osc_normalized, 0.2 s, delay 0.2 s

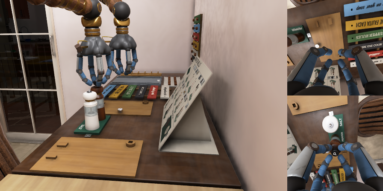R 565 47 182, 1 0 -100, -58 81 0, 34, tips 0 -27 179, 27 0 178, 0 27 179, -27 0 178. L 638 255 185, 0 0 -100, -58 82 0, 35, tips 0 27 179, 27 0 179, 0 -28 179, -27 0 179. Base. Camera 863 -802 390, -11 95 -30, 99 11 -1

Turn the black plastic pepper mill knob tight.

[0.000, 0.004, -0.001, -0.003, -0.001, 0.614, 0.64, 0.000, 0.000, 0.000, 0.000, 0.000, 0.000, 0.000, 0.000, 0.000, 0.000, 0.000, 0.000, 0.000, 0.000, 0.000, 0.000, 0.000, 0.000, 0.64, 0.000, 0.000, 0.000, 0.000, 0.000, 0.000, 0.000, 0.000, 0.000, 0.000, 0.000, 0.000, 0.000, 0.000, 0.000]
